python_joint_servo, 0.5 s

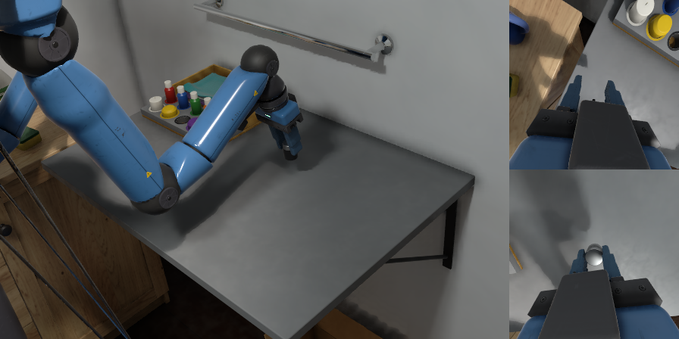R joints 6 13 108 0 -107 1, 542 -262 102, 24 -3 -97, -11 -99 0, 31. L joints 13 -12 132 0 -99 0, 410 290 92, 36 8 -93, 22 -98 0, 46. Torso joints 687. Base. Camera -323 -1035 846, 57 59 -57, 65 -75 -12
right.servo_j([0.097, 0.230, 1.883, -0.006, -1.865, 0.014])
right.gripper.move(0.031)
left.servo_j([0.219, -0.202, 2.311, -0.003, -1.728, 0.003])
left.gripper.move(0.046)
torso.move(0.687)
base.move(0.000, 0.000, 0.000)

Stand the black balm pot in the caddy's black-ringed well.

right.servo_j([-0.161, 0.237, 1.873, -0.020, -1.863, 0.064])
right.gripper.move(0.025)
